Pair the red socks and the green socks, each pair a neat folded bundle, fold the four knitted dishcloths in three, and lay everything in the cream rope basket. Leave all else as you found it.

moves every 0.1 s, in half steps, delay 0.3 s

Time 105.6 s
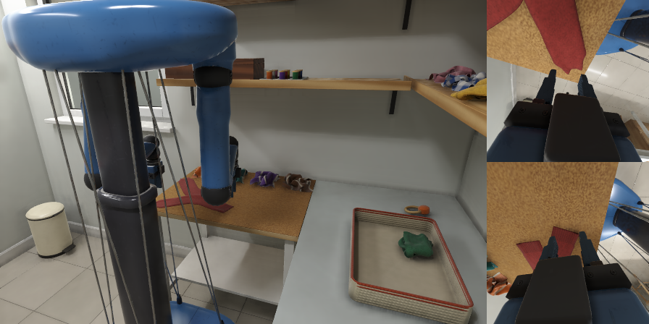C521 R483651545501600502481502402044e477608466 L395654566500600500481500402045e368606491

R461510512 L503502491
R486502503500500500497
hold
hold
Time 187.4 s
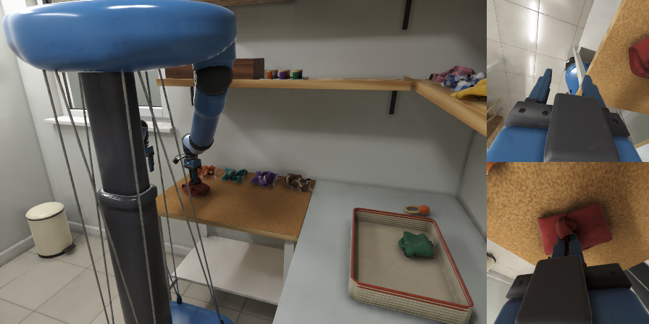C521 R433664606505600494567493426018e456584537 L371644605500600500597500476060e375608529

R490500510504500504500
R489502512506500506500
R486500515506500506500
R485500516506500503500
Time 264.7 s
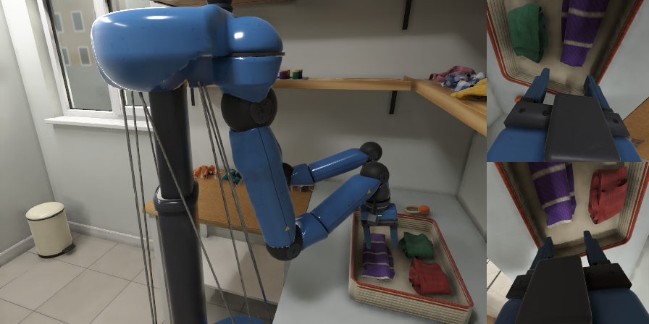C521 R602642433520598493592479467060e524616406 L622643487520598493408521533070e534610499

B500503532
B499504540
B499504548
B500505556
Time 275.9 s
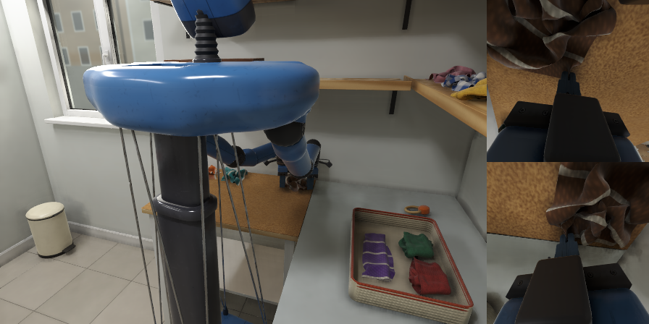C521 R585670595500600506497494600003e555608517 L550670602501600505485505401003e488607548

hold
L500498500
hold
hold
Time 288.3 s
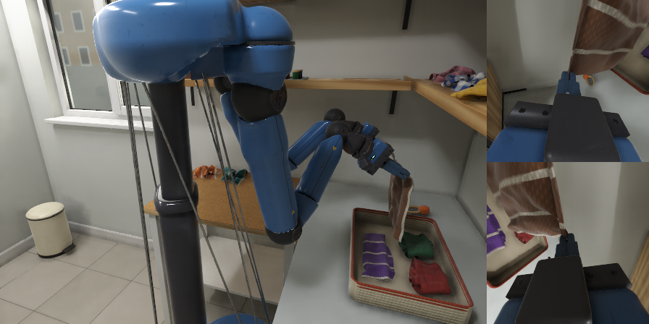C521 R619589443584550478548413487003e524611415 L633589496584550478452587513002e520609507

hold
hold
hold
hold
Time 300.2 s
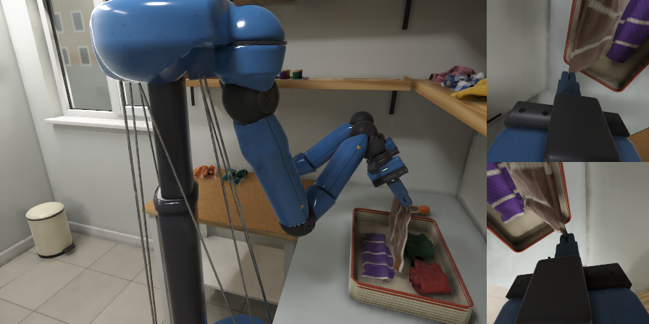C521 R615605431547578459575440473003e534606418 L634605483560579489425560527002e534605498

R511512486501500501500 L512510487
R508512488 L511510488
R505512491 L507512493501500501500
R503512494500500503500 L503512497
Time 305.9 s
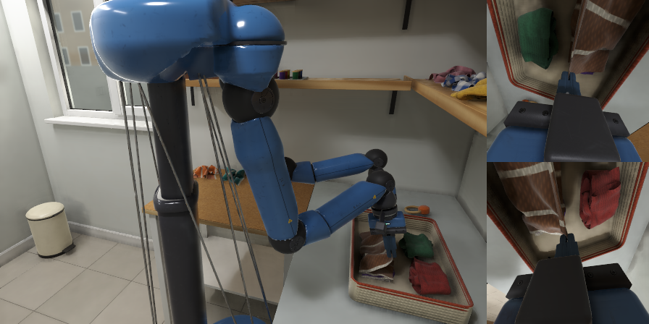C521 R611649431522597488591475467003e526611407 L630649483524597492409525532002e537603498

R504500496
hold
hold
hold
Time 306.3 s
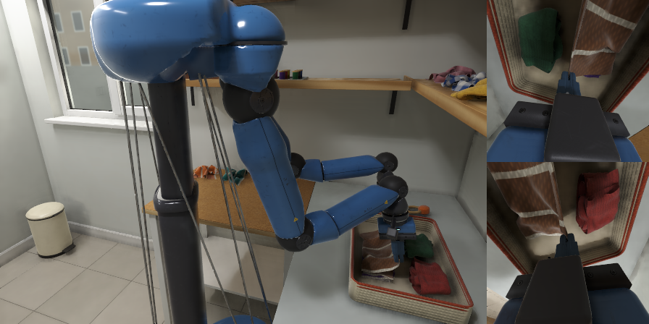C521 R615651430519598492592479467003e530610407 L634651481519598493408521533002e543599497

hold
hold
R500506497 L501506501
R499514499500500500500 L500512500
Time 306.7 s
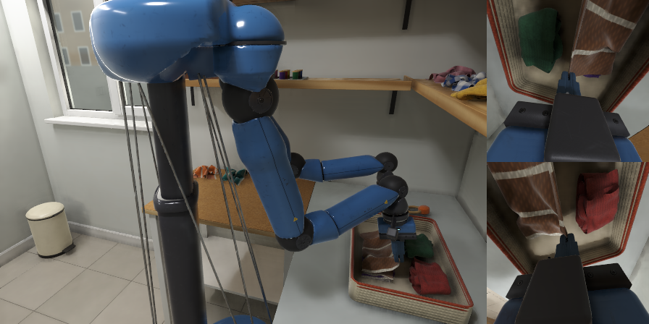C521 R615651430519598492592479467003e530610407 L634651481520598493408521533002e543599497

R499516499503500500500 L500514500
R499514499 L499514501
R496514499 L496514502
R492512500499500499500 L493512504
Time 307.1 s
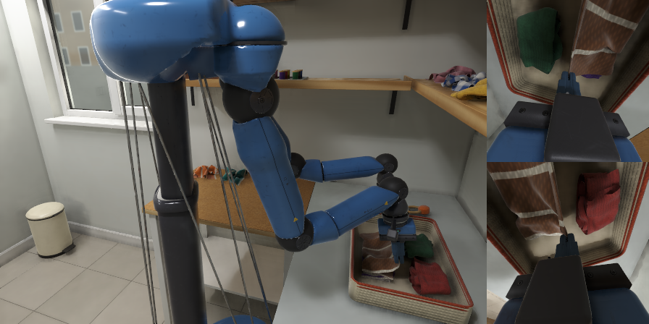C521 R615653430519598492592479467003e530610407 L634653481520598493408521533002e543599497

R489510503 L489510506500500497500
R486510503500500497500 L486510506
R483510503 L486510506
R483510503 L485508507
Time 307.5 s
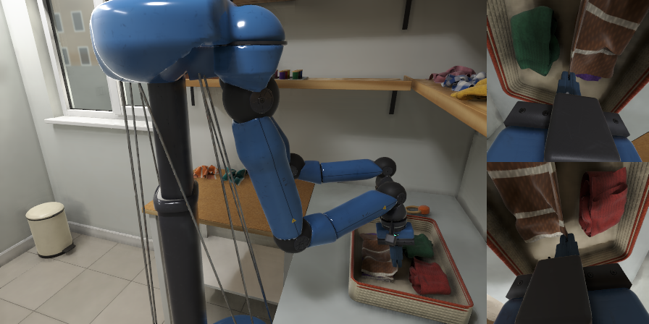C521 R614656430520598493592479467003e529610406 L633656481520598493408521533002e542600497

R485510505499500499500 L486510509500500497500
R485510505 L486512509
R485510505498500496500 L485510507500500497500
R485510505 L485508507498500496500
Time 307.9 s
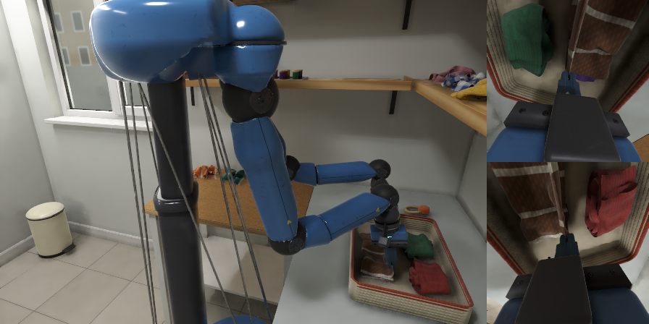C521 R611658431521598493592478467003e525611405 L630658482521598493408522533002e538602498

R482510505 L485508507
R485510505499502499500 L485508507500500497500
R485510505 L487508507
R485508505499500499500 L487508507
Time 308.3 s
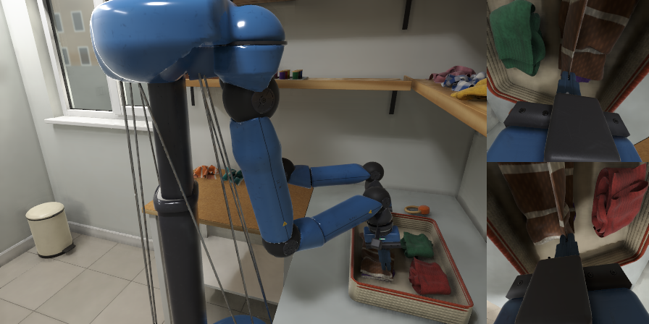C521 R608661432523597492591475467003e521612405 L626661484523597491409525533002e533605499

R483508503 L486508506
R486506503 L486506506
R490502502
hold
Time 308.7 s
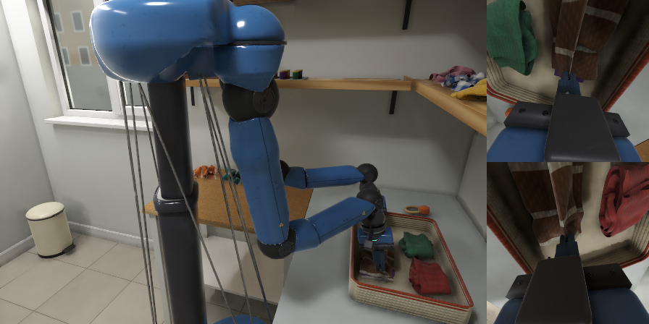C521 R604663434524597491591474467003e518613404 L623663485524597491409526533002e529607500

L501500501
R501500499
L501498501
R507492496 L508490500
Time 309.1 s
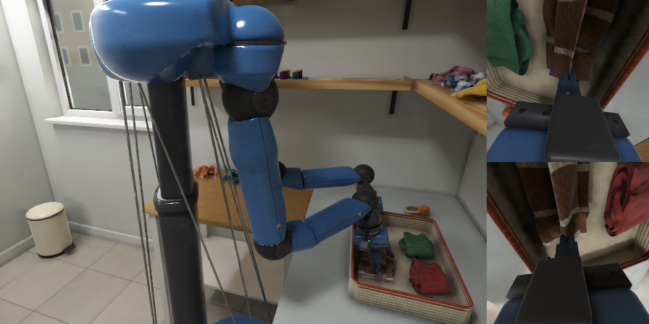C521 R602664434525597491591474467003e517613403 L621664486524597491409526533002e527608500

R513484493501500501500 L514482497501500501500
R517482491 L518480495
R518482490500500503500 L521482495
R518482490 L521482495501500501500
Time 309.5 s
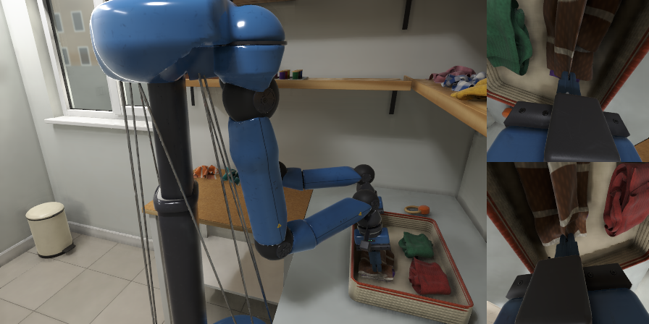C521 R603663434525597491591474467003e517613404 L622663486524597491409526533002e528608500

R518482490 L521482495
R521480490 L522480494
R522480488500500503500 L522480494501500501500
R522482488 L525478494
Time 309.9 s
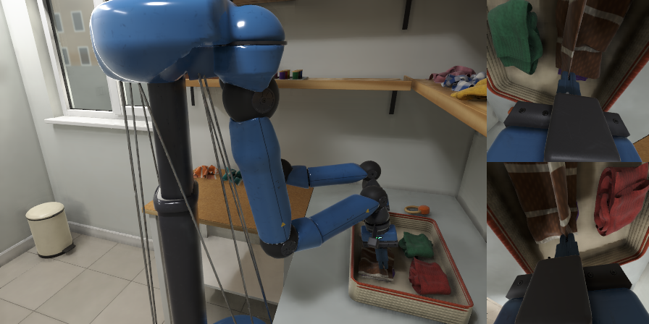C521 R607659433523597492591476467003e521612405 L625660485523597491409524533002e533605499

R522482488 L527480492501498501500
R522484488 L525482491
R522484488500502503500 L522484494501500501500
R518486490 L520486497
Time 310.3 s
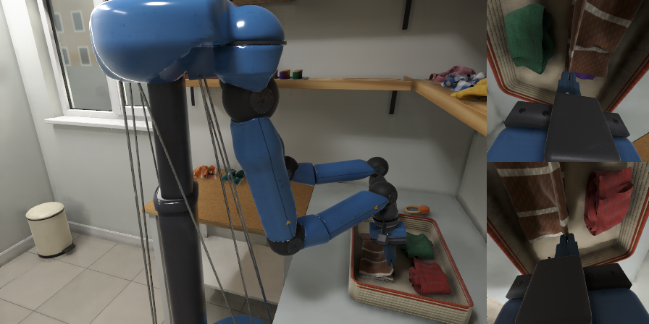C521 R611655431522597493591477467003e525611406 L630655483522597491409524533002e538603498

R517490491 L518488495503500500500
R517492491499500501500 L517490497
R514492491 L517490497501500501500
R513494493501500501500 L515492495
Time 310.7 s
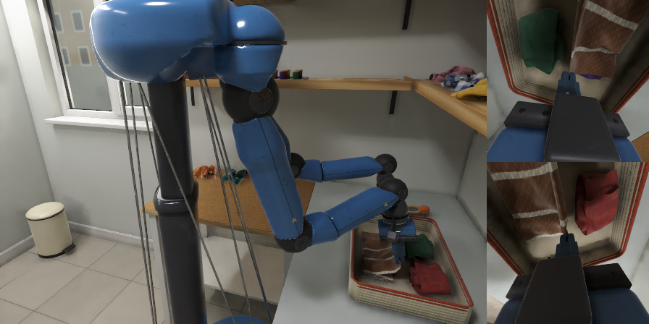C521 R616652429521598493592478466003e530610406 L635652481521597492408523533002e544599497

R513496493 L513494498501500501500
R508496494499500501500 L508496500
hold
hold
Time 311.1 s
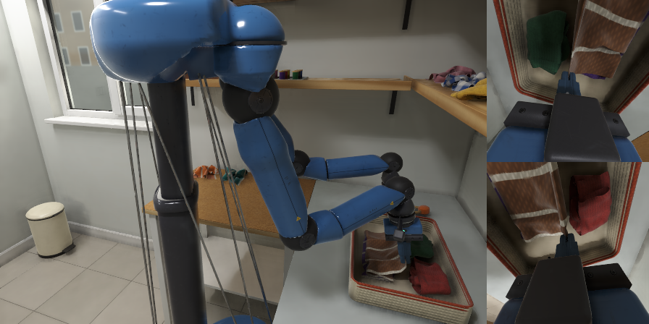C521 R619651428520598494592479467003e533609407 L638651480520598492408521533002e547596496

hold
hold
hold
hold
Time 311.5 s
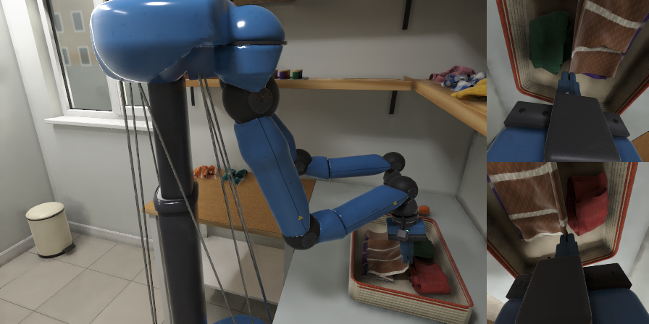C521 R620651428520598493592479467003e534608407 L639651479520598493408521533002e549596496

hold
hold
R494502500 L497502503
R490506502 L492506506
R487508502 L489508506
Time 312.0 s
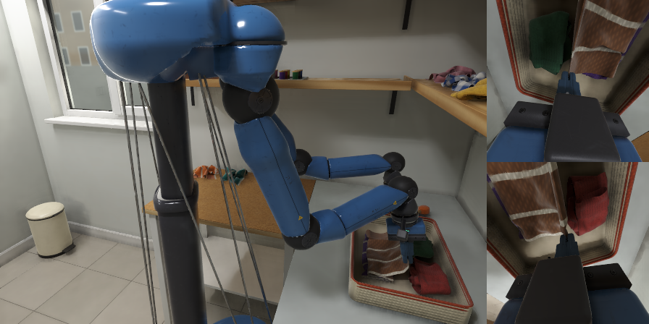C521 R620651427520598493592479467003e534608407 L639651479520598493408521533002e548596496

R487510502 L490508504
R490510502 L493508504
R492510500 L493508504
R492512500 L493510504
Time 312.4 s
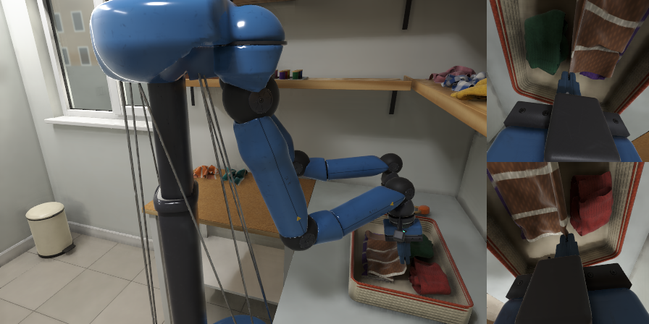C521 R618652428520598493592479467003e533609407 L637652480520598493408521533002e547597496

R490512502 L492510506
R489510503 L489510506
R487510502 L489510506
R484510502499500499500 L487508507
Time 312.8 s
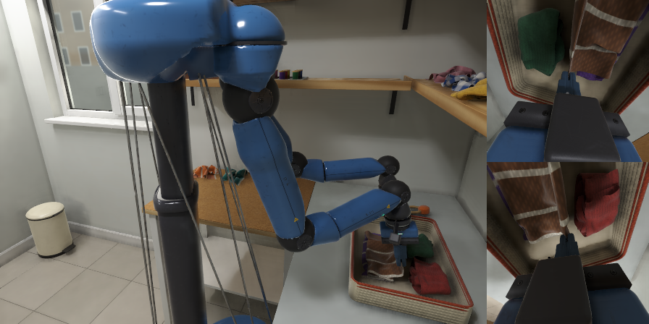C521 R617655429520598493592479467003e531609406 L635655481520598493408521533002e545598497

R486508503500500497500 L486508506500500497500
R486508503 L486508506
R483508503 L485508507
R482508505499500499500 L485508510500500497500
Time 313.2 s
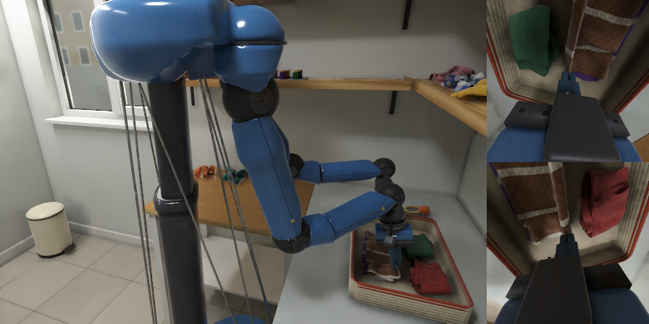C521 R614657430520598493592478467003e528610406 L633657482520598492408521533002e542600497

R482510505497500497500 L485510510
R482510505 L483510509500498497500
R482510505500500497500 L483508509
R482510505498500496500 L483508509500500497500
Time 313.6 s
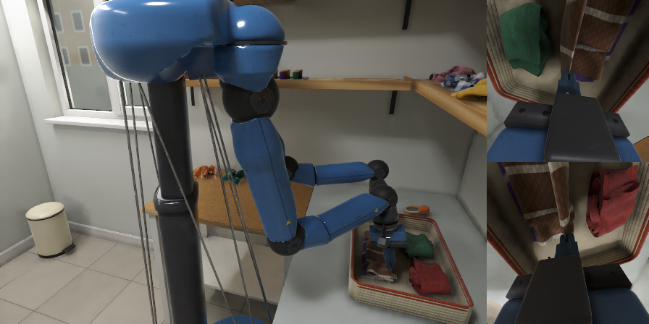C521 R610659431522597493592477467003e525611405 L629659483522597492409523533002e538603498

R482510505 L483508509
R482508505 L483508509500500497500
R482508505 L485508507
R482508505 L485508507
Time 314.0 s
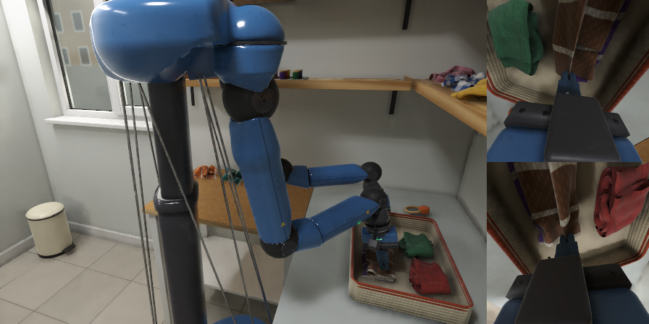C521 R606661433524597492591474467003e520612404 L625661485524597491409525533002e533605499

R483508503 L485508507
hold
R496502499
hold
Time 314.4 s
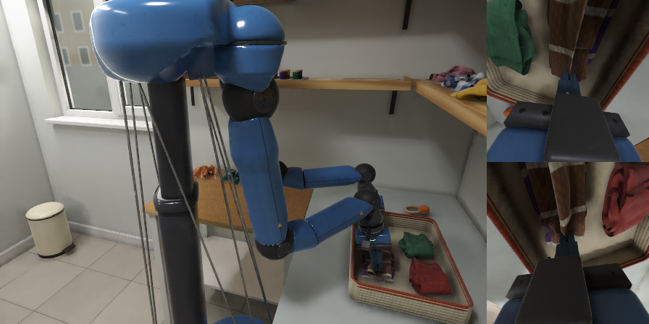C521 R603663434524597492591474467003e517613404 L622663486524597491409526533002e528607500

R499500499
R499500499500500500510 L501498501501500499510
R499500499500500500505 L500498503501500499506
R497498500500500500512 L499498501501500501513
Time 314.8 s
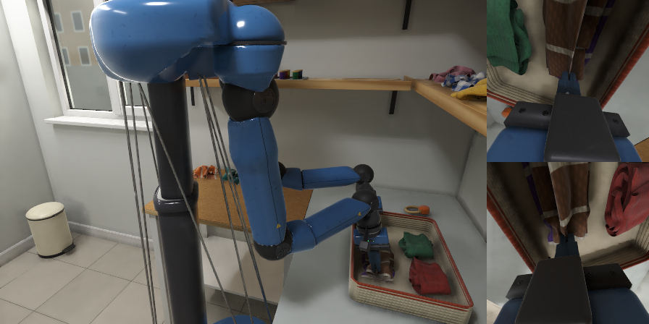C521 R602664434524597492591474467003e516613403 L621664486524597491409526533002e527608500

hold
L499498499500500500500
R500500500
L500500500
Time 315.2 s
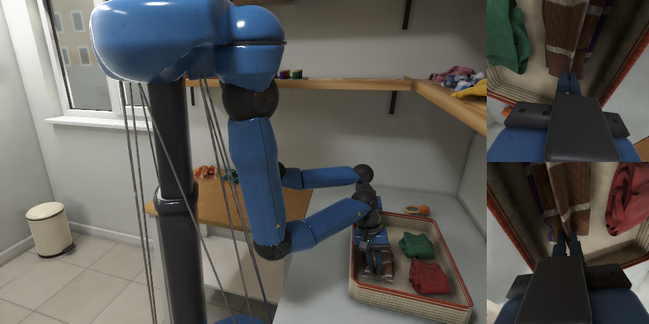C521 R601663434524597492591474467006e516613403 L620663487524597491409526533007e527608500

hold
R499500501500500500509 L500498500500500500509
R499498501 L499498501
R497496500500500500504 L497498500500500500504
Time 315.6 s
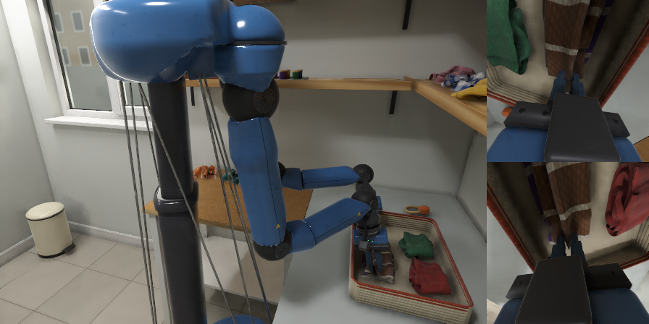C521 R601663434524597492591474467015e516613403 L620664487524597491409526533015e527608500

R496494502 L494494500
R493490502500500500504 L493488502500500500504
R493482502 L492484503
R494478503 L494480503
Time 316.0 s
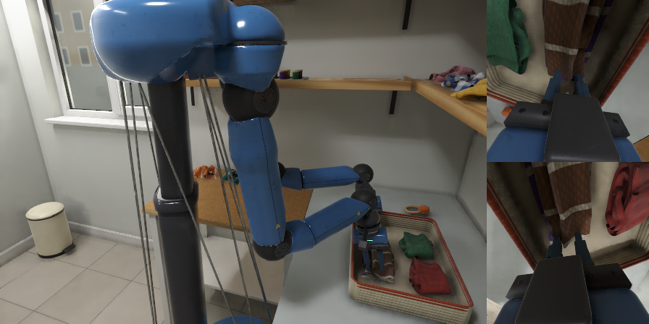C521 R601663435524597492591474467028e516613403 L620663487524597491409526533028e526608500

R496476502 L496476502
R500472500500500500503 L499472501500500500503
R501468499 L500468500
R503464500 L501464499
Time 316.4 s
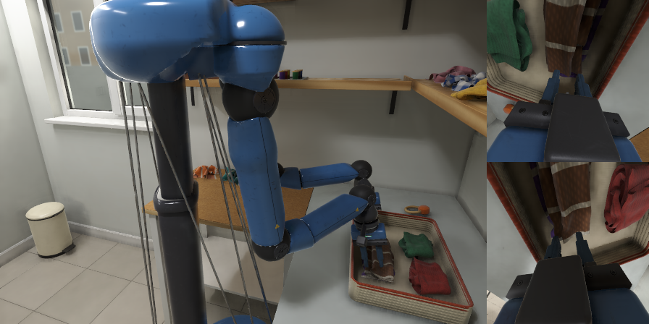C521 R600659435524597492591474467032e515613403 L619659487524597491409526533032e525609501

R500462500 L501460499
R501458499499500501503 L503456500500500500503
R504452498 L504454498
R504452498 L506454497
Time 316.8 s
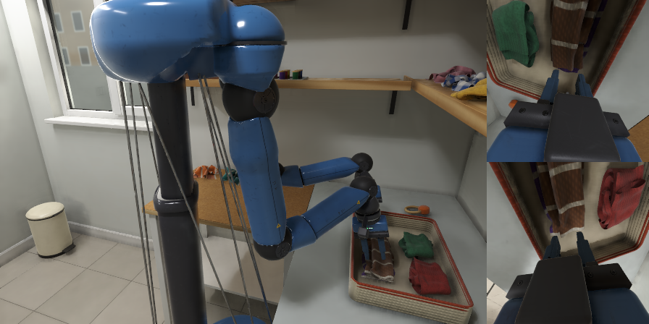C521 R600652435525597492591474467035e516613404 L619652487524597491409526533035e526608501

R503470500 L504470498
L500490500
hold
hold
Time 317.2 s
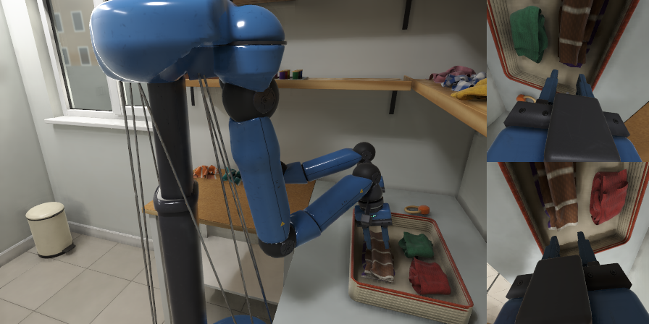C521 R601642435524597492591474467038e519612405 L620642487525597491409526533038e528607500

hold
hold
L501500499
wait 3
R516500518500492503500 L509500503500490503500
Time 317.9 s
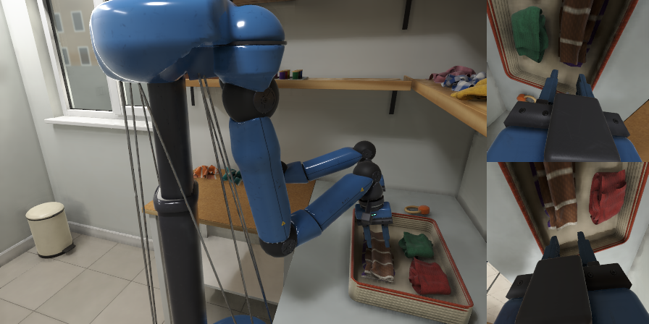C521 R601642435524597491591475467038e520612405 L620642487524597491409526533038e529607500

R533502534502482504500 L517502508500482506500
R541504541500478506500 L522504512502478507500
R539504540502480507500 L523506514502478507500
R538502541502480507500 L523504511500480506500
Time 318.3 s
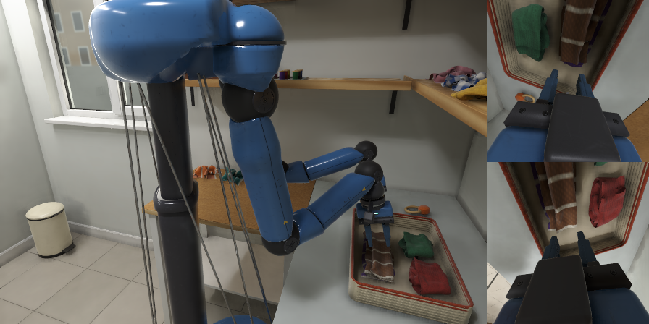C521 R603642438523597493593476471038e522612406 L621642487524597493407525528038e530607500

R538502539500478506500 L520502511500480506500
R538502541500478506500 L520502511502478507500
R538502541502478507500 L522502512502478507500
R538502541502478507500 L522502512500478506500
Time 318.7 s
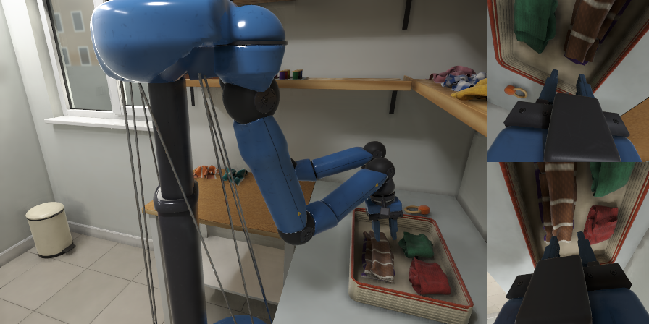C521 R612643447519598496597481487038e532608412 L626643490519598496403520513038e536604500

R539502540502480507500 L521502509500478506500
R539502540500480506500 L521502509502480507500
R534502537502480504500 L520502511502482507500
R519500524503488503500 L510500507500488503500
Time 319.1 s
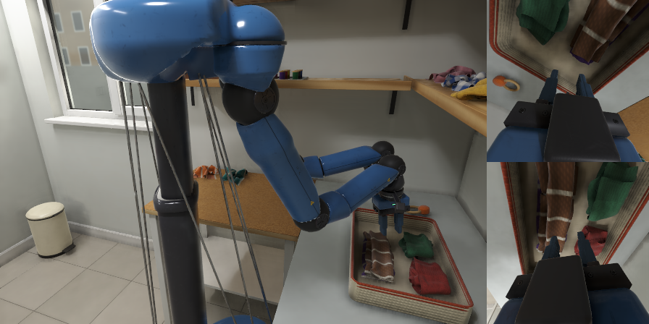C521 R621644456513599500599487503038e543603418 L631644492514599500401514496038e543600500

L501500501
hold
L499498499500500500500
hold
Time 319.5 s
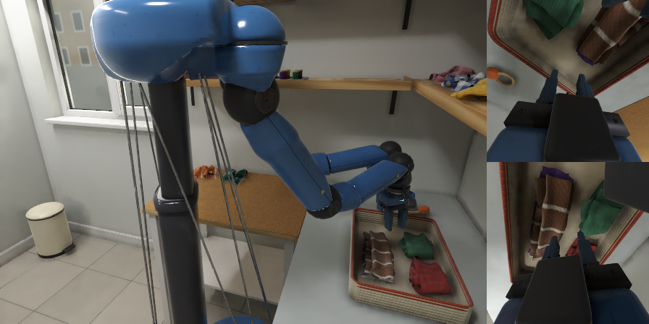C521 R627644462510599502598490514038e551596423 L634644494510599502402511485038e549596499

hold
hold
R500500500 B500501502
B500502507
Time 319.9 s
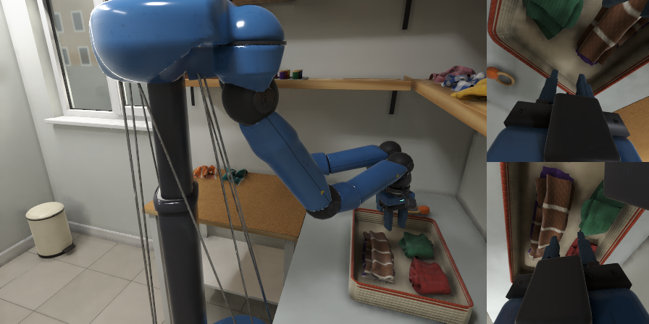C521 R626644462510599502598489514038e551596423 L634644494510599502402511485038e549596499

B499504516
B498506525
B497508532
B497509540
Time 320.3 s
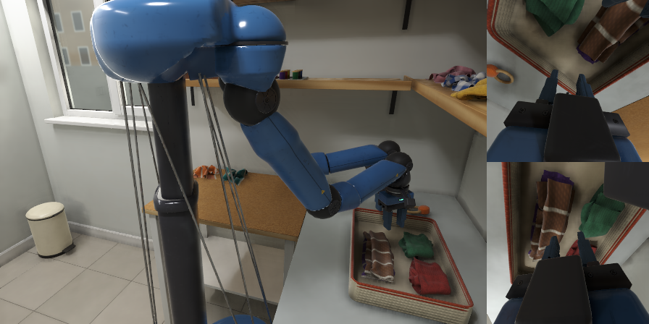C521 R626644465510599502598490516038e551596424 L633644497510599502402511484038e548596501

B497511548
B496513554
B495515560
B495516566
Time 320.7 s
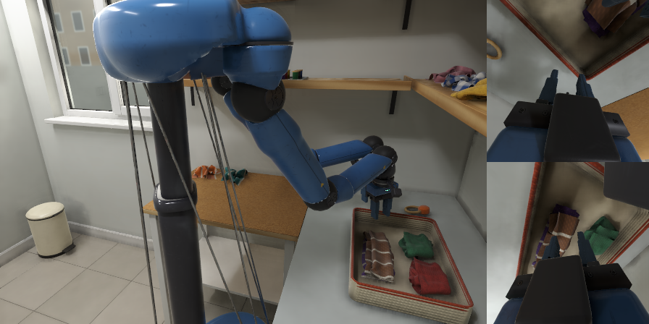C521 R622644484510599503596490526038e552596434 L625644517510599503404511473038e541596510

B494517570
B494517574
B494518577
B494519580
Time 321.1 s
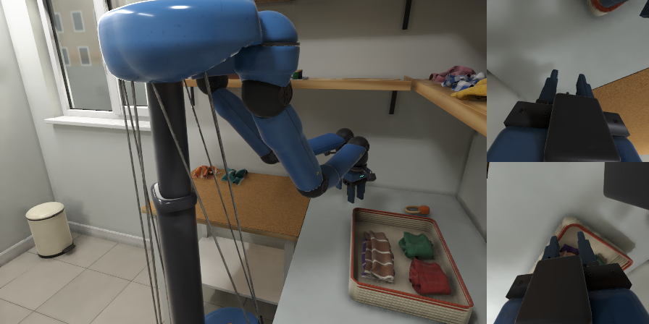C521 R610644518509599505589490544038e551596454 L607644550509599505411511455038e526596527

B493519581
B493519581
B493519580
B494519579
